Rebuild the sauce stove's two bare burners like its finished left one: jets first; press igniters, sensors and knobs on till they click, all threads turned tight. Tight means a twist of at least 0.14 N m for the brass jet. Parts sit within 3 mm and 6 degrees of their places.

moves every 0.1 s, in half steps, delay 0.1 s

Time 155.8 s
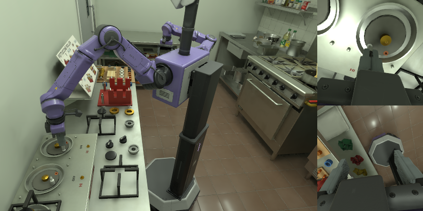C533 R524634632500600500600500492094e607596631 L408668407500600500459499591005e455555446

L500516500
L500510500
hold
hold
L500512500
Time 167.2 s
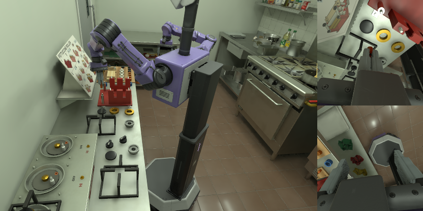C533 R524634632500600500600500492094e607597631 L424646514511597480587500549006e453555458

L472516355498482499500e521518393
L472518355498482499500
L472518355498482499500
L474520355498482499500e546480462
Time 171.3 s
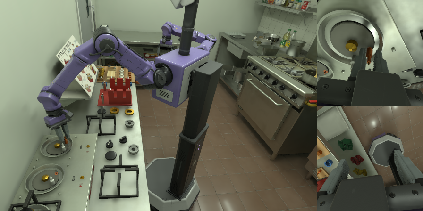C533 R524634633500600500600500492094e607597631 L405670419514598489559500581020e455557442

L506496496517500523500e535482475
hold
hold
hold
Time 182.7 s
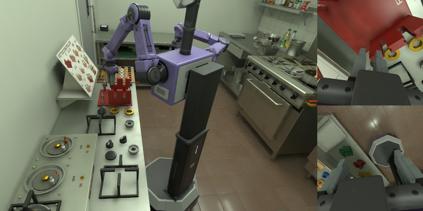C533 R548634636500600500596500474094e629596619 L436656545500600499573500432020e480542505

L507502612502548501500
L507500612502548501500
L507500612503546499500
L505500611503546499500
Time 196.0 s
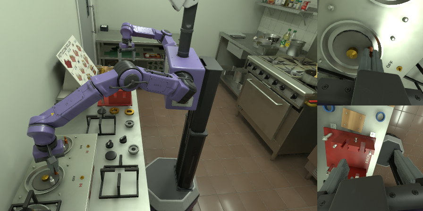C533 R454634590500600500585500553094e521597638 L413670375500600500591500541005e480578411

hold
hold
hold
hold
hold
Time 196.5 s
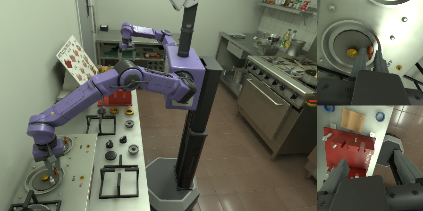C533 R454634590500600500585500553094e521597638 L413669375500600500591500541019e480577411

L500482500
L501458503
L505426508500506500500
L514408518500512500500e527436519
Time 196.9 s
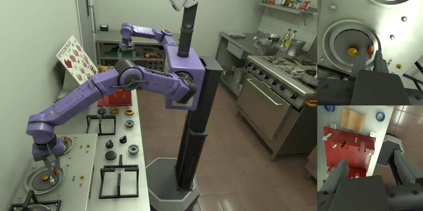C533 R454634590500600500585500553094e521597638 L413665375500600500591500541019e481574411

L531414537500522500500
L545436556500528500500
L558470573498536499500
L565496582498540499509
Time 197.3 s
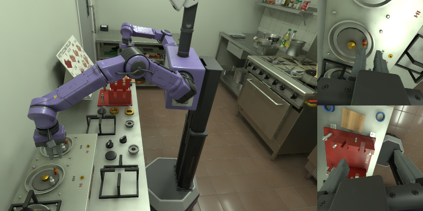C533 R454634590500600500585500553094e521596638 L417653380499600500595501532019e486564414

L570518591501544498500
L575532595501542498500
L578542598501542498500
L580546599500540500500
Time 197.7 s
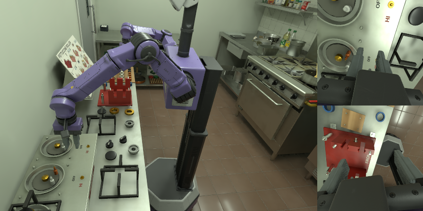C533 R454634590500600500585500553094e521596638 L428654394499600500600501509028e494553419

L579546601500540500500
L579546601501540498500
L578546600501540498500
L578546600501540498500
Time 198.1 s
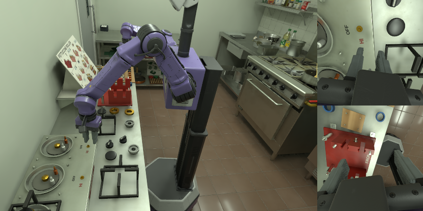C533 R454634590500600500585500553094e521596638 L443663413499600499598501482028e500546425

L578548600502540501500
L578548598502540501500
L574546592500542500500
L570546586501542498500
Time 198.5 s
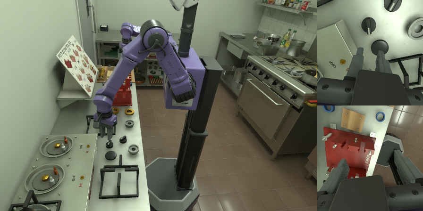C533 R454634590500600500585500553094e521596638 L454670427499600500593501463028e501545429

L562546579501536498500
L555546570503528499500
L542544552502518501500
L529540537500512500500
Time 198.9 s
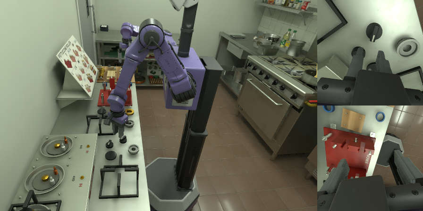C533 R454634590500600500585500553094e521596638 L466679442500600500582500443028e496546438

L516526519
L507514509
hold
hold
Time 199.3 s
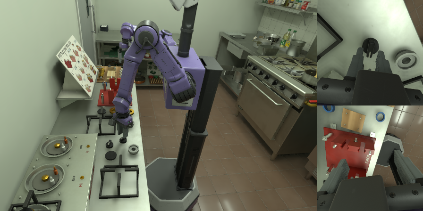C533 R454634590500600500585500553094e521597638 L469683446500600499580500439028e494548441

hold
L501514498503500499500
L501528498
L501538498
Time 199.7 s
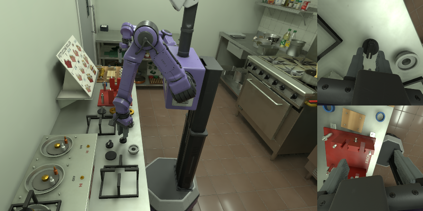C533 R454634590500600500585500553094e521597638 L469684446500600500580500440028e493548441

L501536498
L501526498
hold
hold
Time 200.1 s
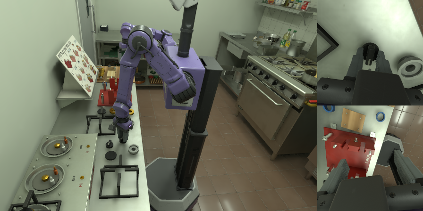C533 R454634590500600500585500553094e521597638 L469690446500600501580500439028e488553441

hold
L500500500500500500472
hold
hold
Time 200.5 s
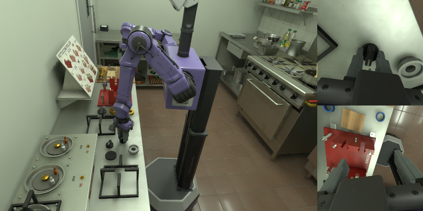C533 R454634590500600500585500553094e521597638 L469690446500600501580500439014e488553441

hold
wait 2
L498480495500502500500
L494460487500504500500
L484442462500510500500e550462459
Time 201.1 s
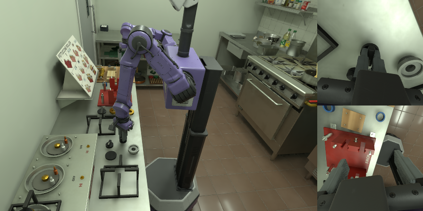C533 R454634590500600500585500553094e521597638 L469688445500600500579500439012e488553441

L474440434500516500500e554466437
L465446407500528500500e550480414
L456456391500536500500e546494402
L452464379500540500500e541506398
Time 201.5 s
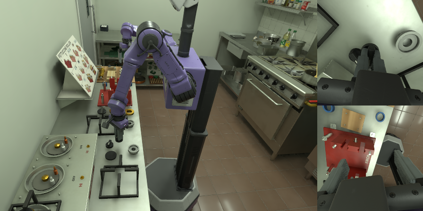C533 R454634590500600500585500553094e521597638 L464679435500600501572501431012e496547431

L449470374500540500500
L448472371498538499500
L448472371497538501500
L448474371497536501500
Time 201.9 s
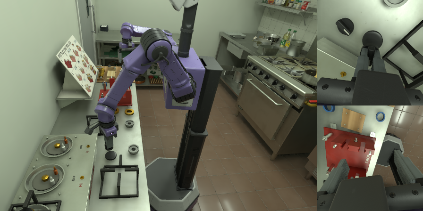C533 R454634590500600500585500553094e521597638 L456674414500600501555501416012e503549414

L446474371499538502500
L448476371500538500500
L449478374498540499500
L455484382498538499500
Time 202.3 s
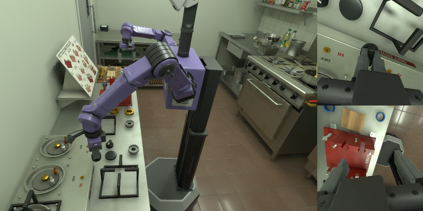C533 R454634590500600500585500553094e521597638 L447669393500600501535501406012e508556399

L458492396497534501500
L466504421499524502500e503558454
L474512443499514502500e503554458
L487514467e504538472
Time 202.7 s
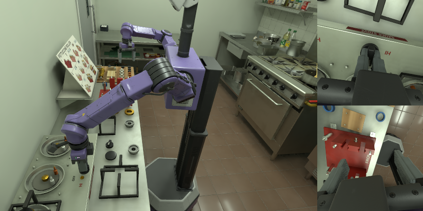C533 R454634590500600500585500553094e521597638 L440668377501600501517501402012e508565391

Le503518486
hold
L499498502
hold
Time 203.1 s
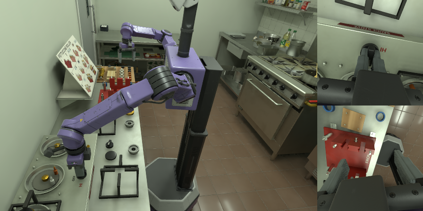C533 R454634590500600500585500553094e521597638 L439670373500600501516501401012e509570387

hold
hold
L500506500
L499510502
L499516502498502499500
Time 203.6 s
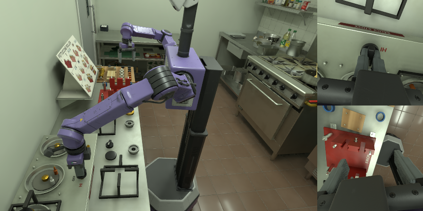C533 R454634590500600500585500553094e521597638 L439670373500600501516501401012e509570387

L499518502
L500520500
L500520500
hold
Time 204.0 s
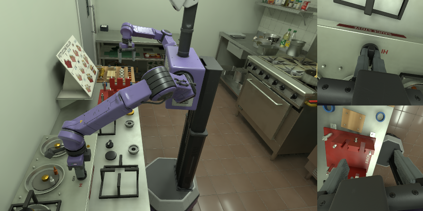C533 R454634590500600500585500553094e521597638 L439673374500600500515500401012e507572387

hold
hold
hold
L500512500
L500520500
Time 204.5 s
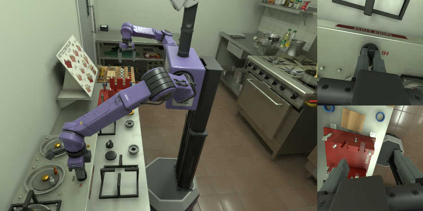C533 R454634590500600500585500553094e521597638 L439674374500600500515500401012e507572387

L500528500
L500534500e497520490
hold
L501534498
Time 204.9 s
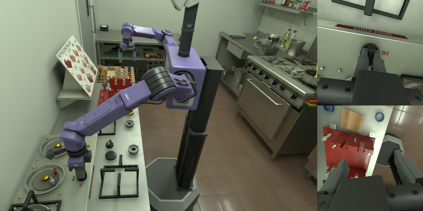C533 R455634590500600499585501553094e521596638 L439674374500600499515499401012e506573387

hold
hold
hold
hold
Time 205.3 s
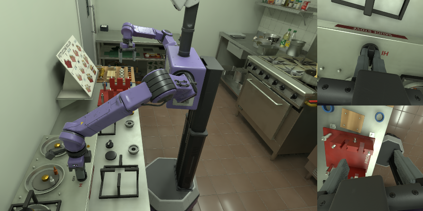C533 R455634590500600499585501553094e521596638 L439674374500600499515499401012e507574386

L500520500
L500508500
L500500500
L500496500
L500494500
